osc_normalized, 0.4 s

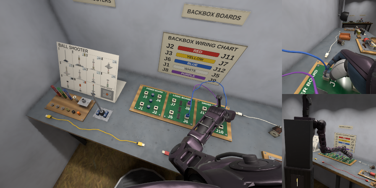R 374 -541 883, 57 -32 -76, -50 -86 -1, 0, tips 13 30 104, 14 48 105, 5 37 62, -8 34 56, -18 33 50. Base. Camera 118 -13 1525, 58 -11 -81, -19 -98 0

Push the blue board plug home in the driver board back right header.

[-0.012, -0.017, 0.074, 0.000, -0.006, 0.011, 0.99, 0.018, 0.141, -0.059, 0.032, -0.131, -0.059, 0.000, -0.004, -0.019, 0.000, 0.000, -0.027, 0.006, 0.000, -0.015, 0.000, 0.000, 0.000]
